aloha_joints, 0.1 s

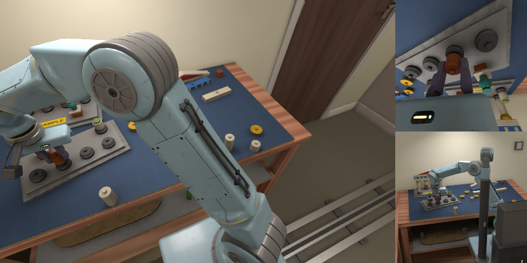R joints -34 31 23 85 -35 79 36, 424 407 75, 0 0 -100, 0 100 0, 27. Torso joints 380. Base. Camera 12 155 505, 61 -25 -75, -39 -92 0
[-0.587, 0.545, 0.394, 1.475, -0.606, 1.375, 0.630, 0.38, 0.380, 0.000, 0.000, 0.000]

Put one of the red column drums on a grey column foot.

[-0.588, 0.553, 0.392, 1.484, -0.602, 1.357, 0.638, 0.20, 0.380, 0.000, 0.000, 0.000]
